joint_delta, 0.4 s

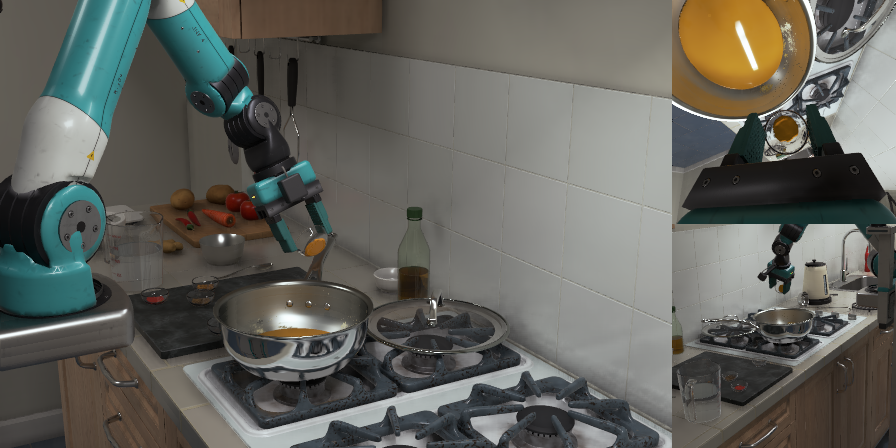R joints -30 23 125 27 23 109, 619 -7 1161, 30 -31 -90, 95 2 31, 52. Torso joints 860. Camera 50 -1194 1552, 45 85 -27, 89 -47 -1

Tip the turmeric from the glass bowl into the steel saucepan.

R392561500673478464496
